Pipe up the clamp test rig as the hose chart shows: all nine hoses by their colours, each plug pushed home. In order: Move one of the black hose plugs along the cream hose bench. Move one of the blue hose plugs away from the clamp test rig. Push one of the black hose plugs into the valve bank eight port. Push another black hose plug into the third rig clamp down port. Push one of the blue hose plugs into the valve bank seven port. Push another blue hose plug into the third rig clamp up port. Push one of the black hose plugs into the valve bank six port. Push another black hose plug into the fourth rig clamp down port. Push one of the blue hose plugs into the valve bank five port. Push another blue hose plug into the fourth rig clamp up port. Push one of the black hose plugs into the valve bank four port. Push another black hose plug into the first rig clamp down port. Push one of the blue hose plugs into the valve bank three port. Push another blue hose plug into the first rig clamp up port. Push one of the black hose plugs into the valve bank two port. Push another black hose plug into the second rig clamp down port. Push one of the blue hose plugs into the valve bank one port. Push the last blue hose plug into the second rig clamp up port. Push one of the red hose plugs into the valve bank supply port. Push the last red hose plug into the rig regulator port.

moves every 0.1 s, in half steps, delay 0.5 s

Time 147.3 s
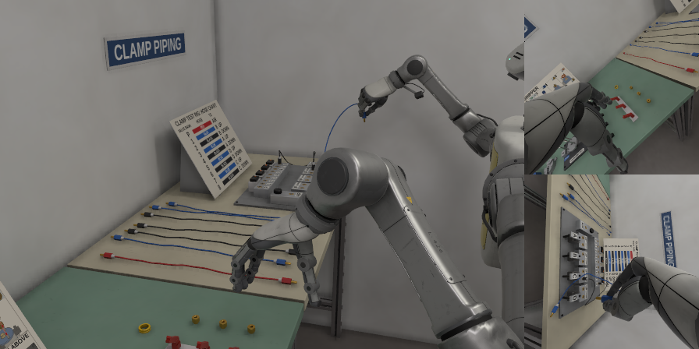C519 R590595674478577560406501465000t517540634i517562635m507549568r489547560e686610642 L506606417500600500589500455104t509510633i525388635m507387635r489387631e577612359

R396510534503500504500t505534483
R397506536505500503500t505534483
R397504536t505534483
R397502536505500503500t505534483
R397502536505500503500t505534483
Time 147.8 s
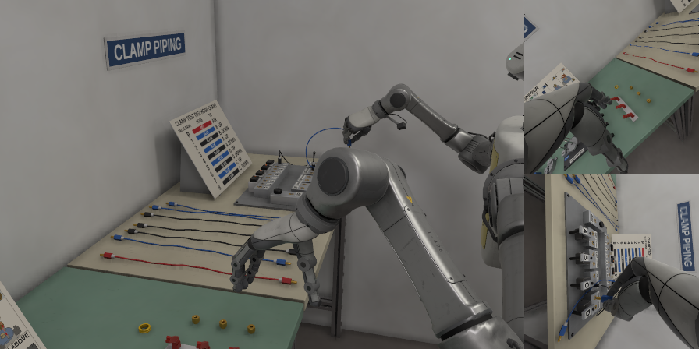C519 R573615673480576562405501468000t517540633i517562635m507549568r489547560e674619641 L506606417500600500589500455104t509510633i525388635m507387635r489387631e577612359

R397504536505498503500t505534483
R397506536505498503500t505534483
R399510536507500503500t505534483
R414524531t505534483
R435542523t505534483
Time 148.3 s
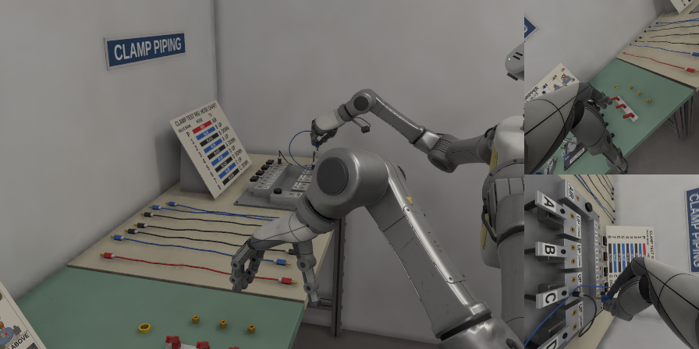C519 R545618683479574564405500469000t517540633i517562635m507549568r489547560e648617641 L506606417500600500589500455104t509510633i525388635m507387635r489387631e578612359

R466550514t505534483
R489546506t505534483
R503532504t505533484i507468483
R504514501t504525489i505475488m500500499
R502502500t502517494i503482493r500500499
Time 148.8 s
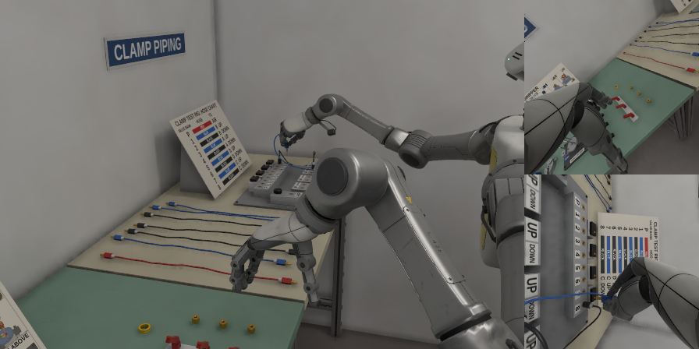C519 R521622692479572566405501469000t517540633i517562635m507549568r489547560e628612637 L506606417500600500589500455104t509510633i525388635m507387635r489387631e578612359

Rt502515495i502485494
Ri503484494
Ri503485494r500500501
hold
hold
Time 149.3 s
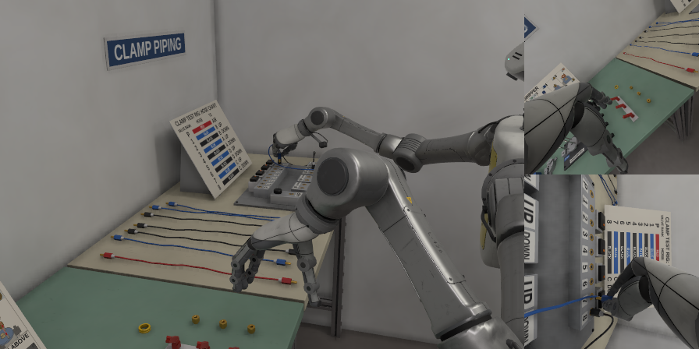C519 R516632694478572566405500468000t517540634i517562635m507549567r489547560e624615634 L506606417500600500589500455104t509510633i525388635m507387635r489387631e578612359

R504498499
hold
R504498501
hold
hold
